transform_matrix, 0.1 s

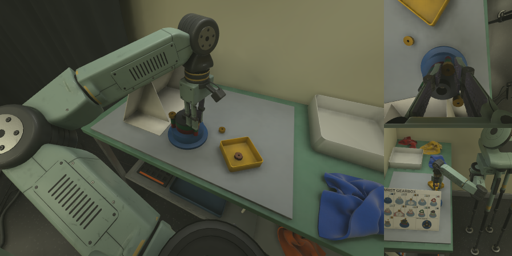R 588 126 126, 0 0 -100, -92 40 0, 25. Base. Head 18 45. Camera 233 25 459, 67 22 -71, 31 -95 0
matrix: -0.403 -0.915 0.004 0.588 -0.915 0.403 -0.003 0.126 0.001 -0.004 -1.000 0.126; gripper: 0.025
base: 0.000 0.000 0.000
head: 0.314 0.786

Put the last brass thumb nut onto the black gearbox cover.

matrix: -0.791 -0.612 0.002 0.589 -0.612 0.791 -0.004 0.128 0.001 -0.004 -1.000 0.126; gripper: 0.035
head: 0.313 0.786
